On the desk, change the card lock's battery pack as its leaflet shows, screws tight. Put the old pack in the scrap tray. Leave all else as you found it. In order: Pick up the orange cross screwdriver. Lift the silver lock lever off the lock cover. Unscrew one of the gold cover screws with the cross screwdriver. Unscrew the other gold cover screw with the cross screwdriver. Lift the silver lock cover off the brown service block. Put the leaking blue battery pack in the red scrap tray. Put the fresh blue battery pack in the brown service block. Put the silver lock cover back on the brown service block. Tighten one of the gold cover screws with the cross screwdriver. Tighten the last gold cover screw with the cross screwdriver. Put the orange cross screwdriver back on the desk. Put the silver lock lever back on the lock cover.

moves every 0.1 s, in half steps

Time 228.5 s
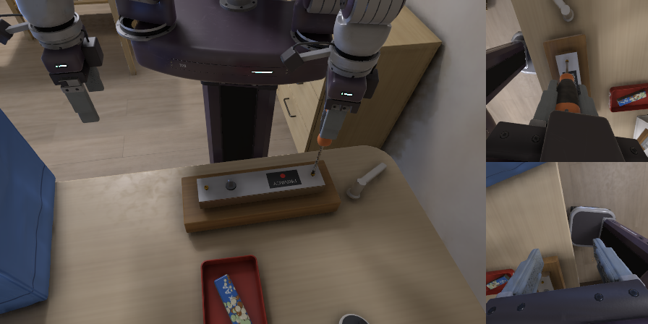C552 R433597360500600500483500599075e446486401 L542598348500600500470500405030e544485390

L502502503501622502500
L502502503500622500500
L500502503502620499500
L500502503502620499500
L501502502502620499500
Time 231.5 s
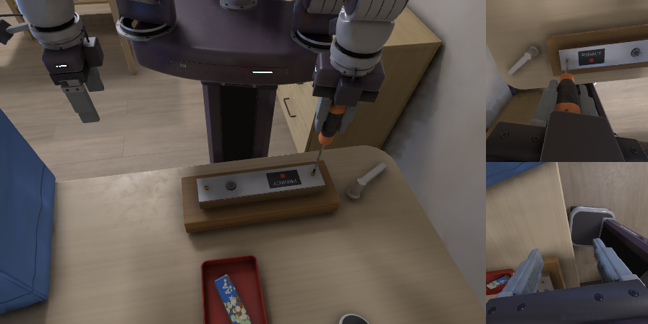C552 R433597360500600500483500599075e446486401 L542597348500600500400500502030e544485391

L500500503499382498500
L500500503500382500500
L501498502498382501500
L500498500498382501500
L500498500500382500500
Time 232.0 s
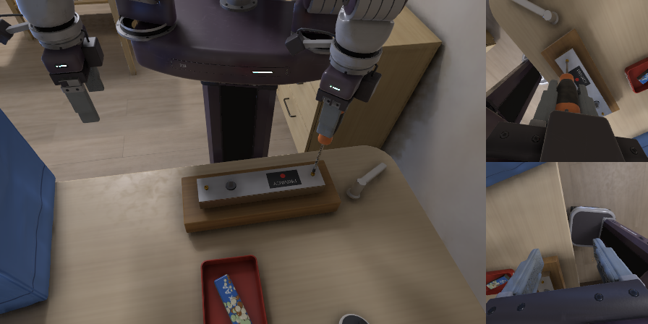C552 R433597360500600500483500599075e446486401 L542597349500600500453500412030e544485391

L501498502500382500500
L501498502499380498500
L498500501499380498500
L498500501500382500500
L501498502500390500500
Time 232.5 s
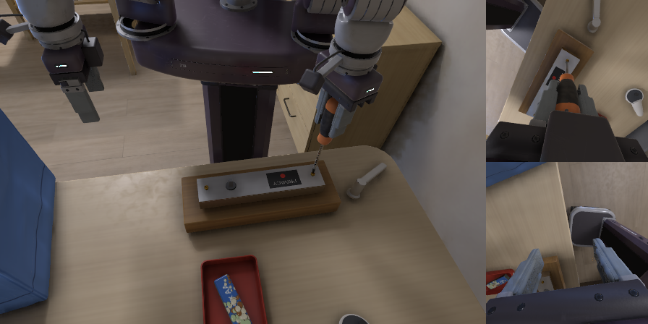C552 R433597360500600500483500599075e446486401 L542597349500600500558500419030e544485391

L501498502500432500500
L500498500499476498500
hold
L501498502500500500500
hold
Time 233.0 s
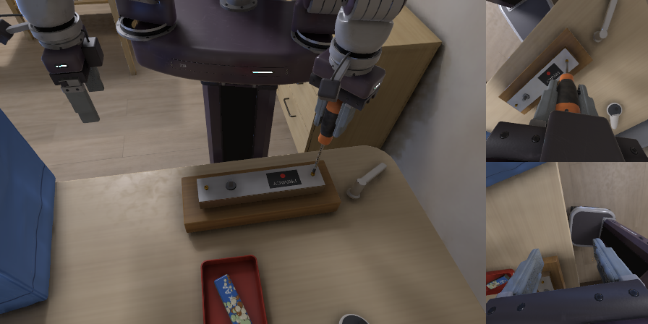C552 R433597360500600500483500599075e446486401 L542597349500600500574500432030e544485391

hold
L498502501
L497506500
L498508501
L500506503
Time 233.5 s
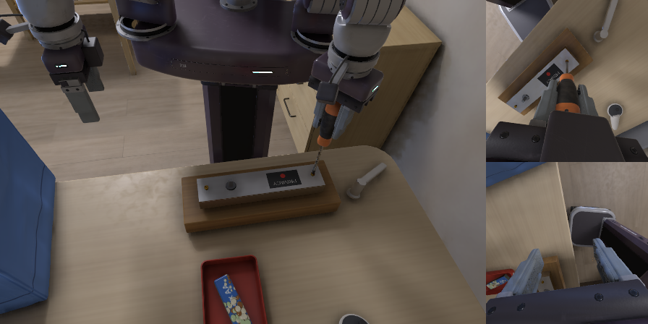C552 R433597360500600500483500599075e446486401 L542599349501600500573499432030e544486390

L500504503
L500502503501498502500
hold
hold
L501504502501550502500
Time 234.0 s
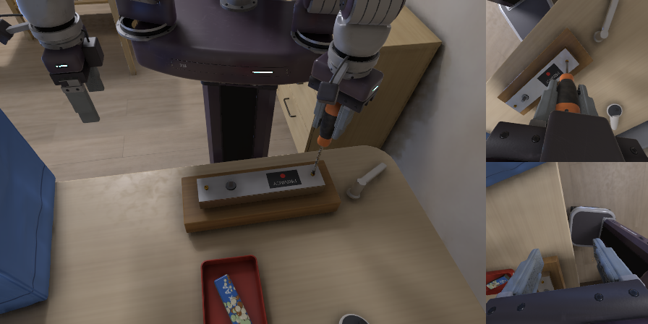C552 R433597360500600500483500599075e446486401 L542599349501600500571500429030e544486390

L500504503501600502500
L500504503501618502500
L500504503501620502500
L501504502503620500500
L501504502503620500500
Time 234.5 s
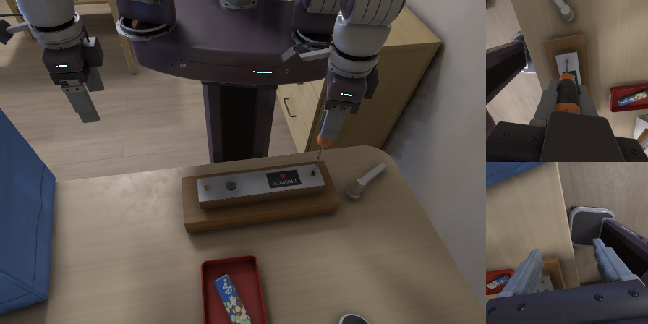C552 R433597360500600500483500599075e446486401 L542599348500600500470500405030e544486390

L501504502500620500500
L500504503500622500500
L501504502502622499500
L501504502502620499500
L501504502502620499500
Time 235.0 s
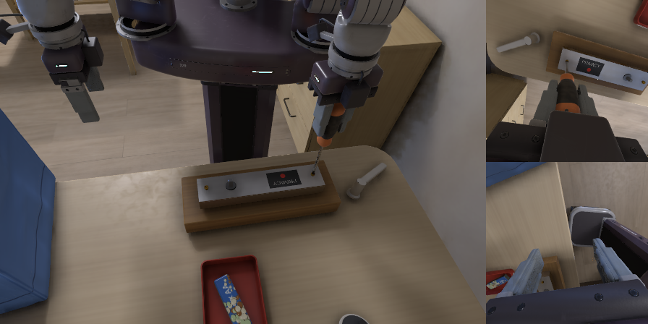C552 R433597360500600500483500599075e446486401 L542599349500600499401500485030e544485390

L501504502500620500500
L501504502500622500500
L501504502500622500500
L501504502502620499500
L500504500502620499500
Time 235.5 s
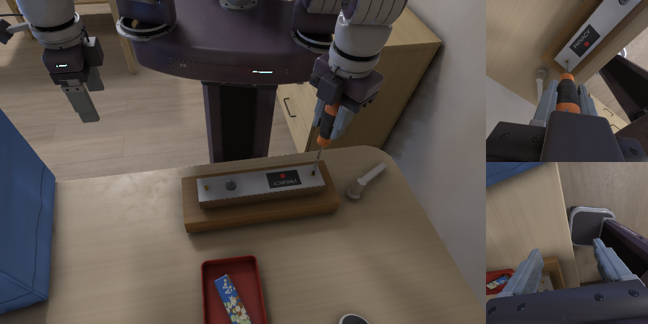C552 R433597360500600500483500599075e446486401 L542599349499600500443500582030e544486389

L501504502500622500500
L501504502500622500500
L501504502500620500500
L501504502500620500500
L501504502500620500500
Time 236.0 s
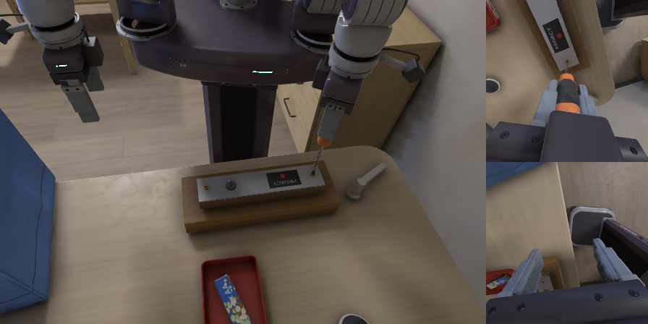C552 R433597360500600500483500599075e446486401 L542599349500600500549500587030e544486389

L500502500500612500500
L500498500500566500500
L500492500500510500500
L500490500500448500500
L500492500500404500500
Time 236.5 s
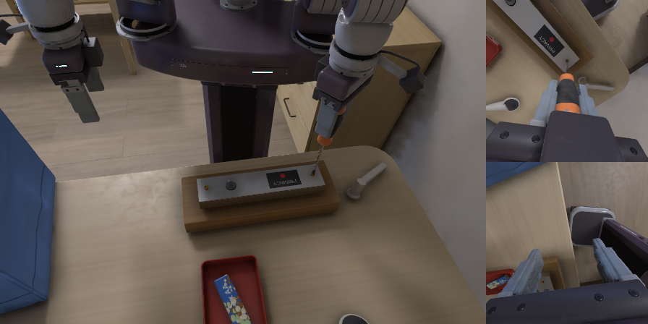C552 R433597360500600500483500599075e446486401 L542598348500600500560500580030e544485390

L500496500500386500500
L500498500500384500500
L500500500500382500500
L501500502500382500500
L500498503500382500500
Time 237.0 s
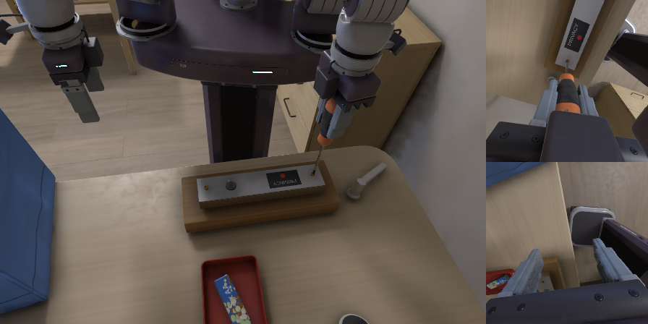C552 R433597360500600500483500599075e446486401 L542598348499600500456500590030e544485390

L500498503500382500500
L500498500500382500500
L500498500500382500500
L500500500500382500500
L501500502500382500500
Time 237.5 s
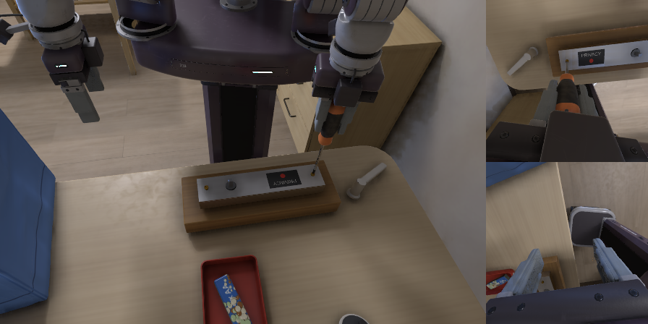C552 R433597360500600500483500599075e446486401 L542598348500600500400500502030e544485391

L501498502500382500500
L500498500500382500500
L498498501500382500500
L498500501500382500500
L501500502500382500500
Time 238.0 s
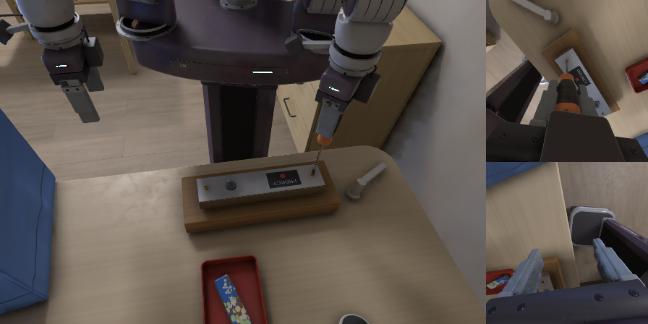C552 R433597360500600500483500599075e446486401 L542598348500600500453500412030e544485390

L501498502500380500500
L501498502499380498500
L500498500499382498500
L498500501500382500500
L498500501500390500500
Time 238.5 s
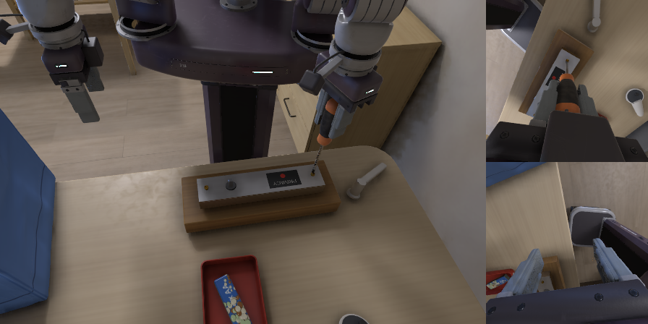C552 R433597360500600500483500599075e446486401 L542598348500600500558500419030e544485390

L501498502499432498500
L501498502499476498500
L501498502500496500500
hold
hold
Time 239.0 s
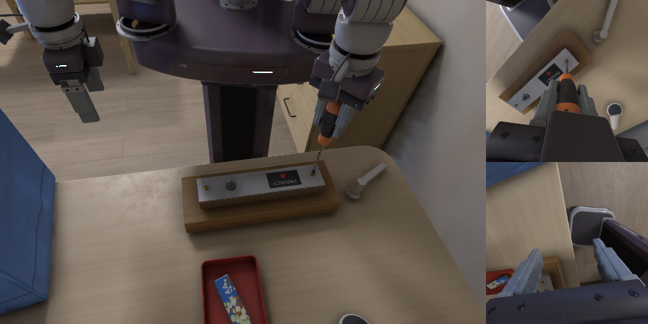C552 R433597360500600500483500599075e446486401 L542598348500600500573500432030e544485390

L500502500500500500500
L498504501
L500506503
L500506503
L500506503
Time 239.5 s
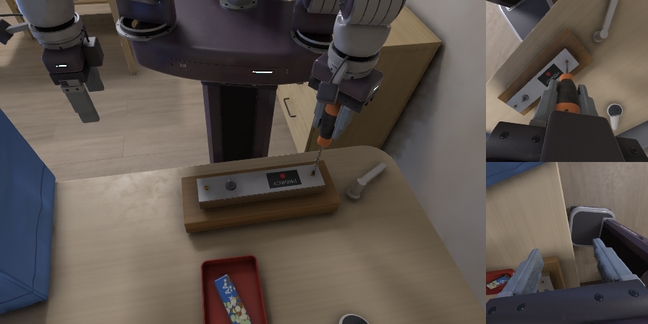C552 R433597360500600500483500599075e446486401 L542598349501600500573499432030e544485389

hold
hold
hold
L501506502501548502500
L501506502501598502500
L500504503501618502500
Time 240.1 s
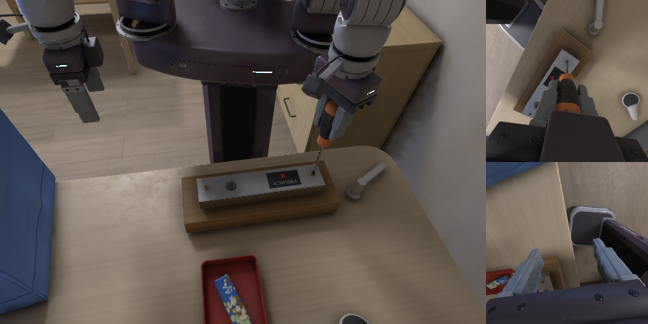C552 R433597360500600500483500599075e446486401 L542599349500600500546500411030e544486389

L500504503500620500500
L500504503503620500500
L501504502503620500500
L501504502503620500500
L501504502502620499500
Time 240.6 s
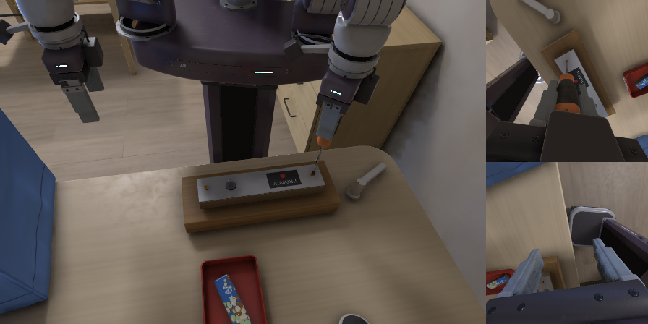C552 R433597360500600500483500599075e446486401 L542599348500600499440500420030e544486389

L500504503500622500500
L501504502500622500500
L501504502502620499500
L501504502502620499500
L501504502502620499500
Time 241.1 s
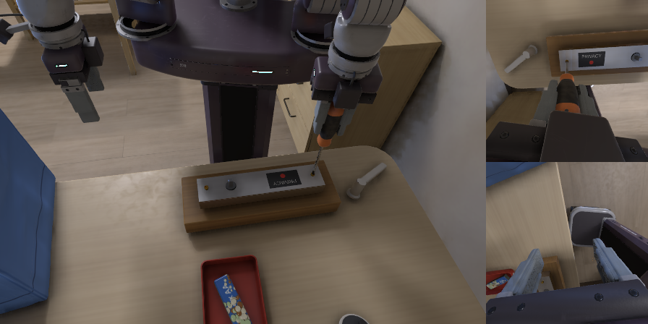C552 R433597360500600500483500599075e446486401 L542599349500600499402500519030e544486389

L501504502500620500500
L501504502500620500500
L501504502500620500500
L501504502500622500500
L501504502500620500500
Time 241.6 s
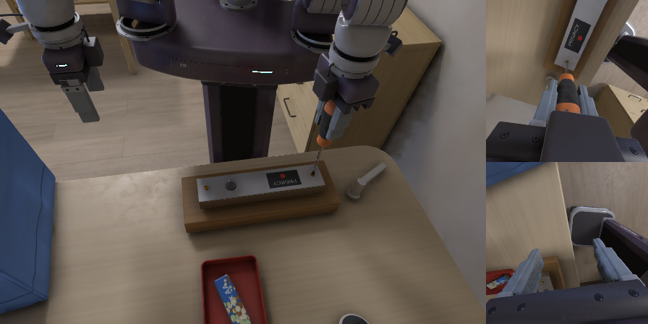C552 R433597360500600500483500599075e446486401 L542599349499600500474500597030e544486389

L501504502500620500500
L501504502500620500500
L500504500500622500500
L500504500500612500500
L500498500500564500500
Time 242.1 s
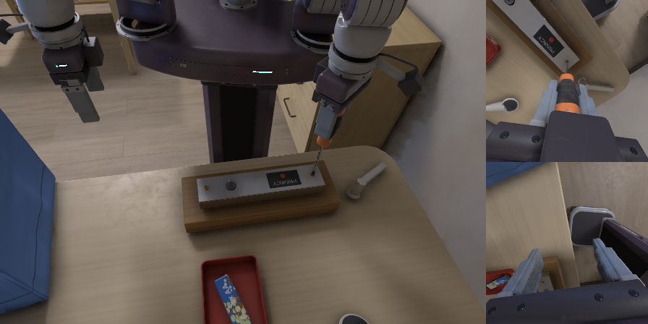C552 R433597360500600500483500599075e446486401 L542599349500600501574500567030e544486389

L500492500500508500500
L500490500500448500500
L500492500498404501500
L500496500500386500500
L501498502500384500500
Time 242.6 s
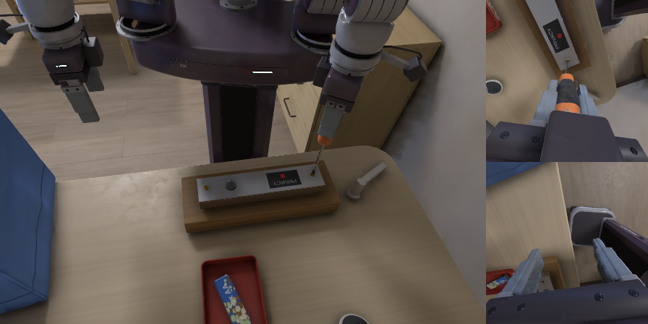C552 R433597360500600500483500599075e446486401 L542598348499600500531500595030e544485390

L500500500500384500500
L500500500500382500500
L500498500502382499500
L501498502500382500500
L500498503500382500500
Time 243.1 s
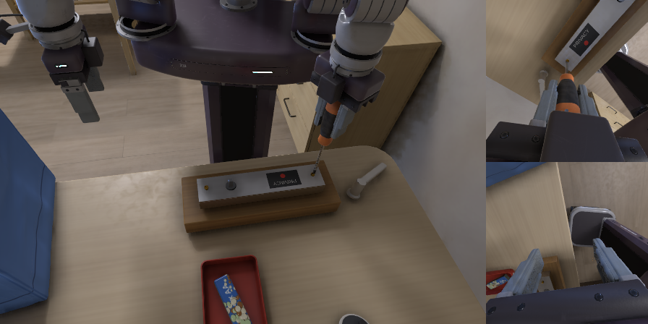C552 R433597360500600500483500599075e446486401 L542598348500600500430500571030e544485390

L500500503500382500500
L500500500500382500500
L500498500500382500500
L500498500500382500500
L500498500500382500500
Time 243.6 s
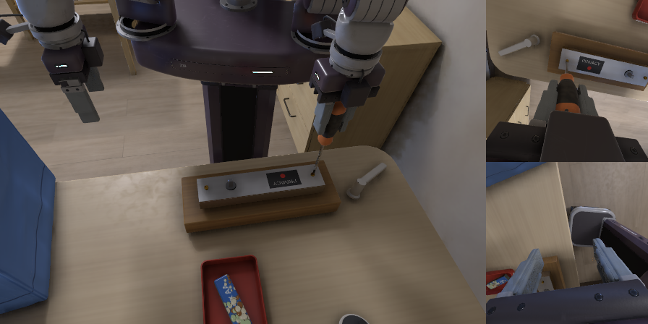C552 R433597360500600500483500599075e446486401 L542598348500600500405500469030e544485390

L501500502500382500500
L501500502499382498500
L500498503499380498500
L498498501500380500500
L500498500500382500500
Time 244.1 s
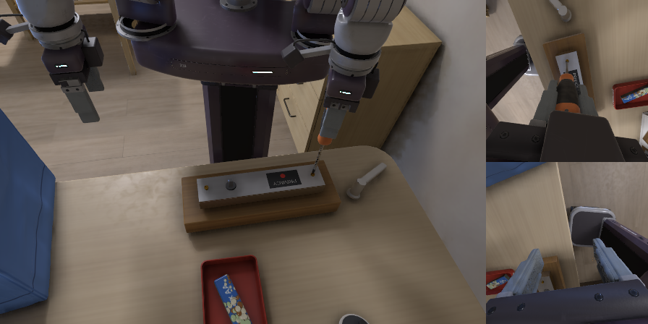C552 R433597360500600500483500599075e446486401 L542598348500600500485500401030e544485390

L501500502500382500500
L501500502499382498500
L501498502499390498500
L498498501499432498500
L498498501500474500500
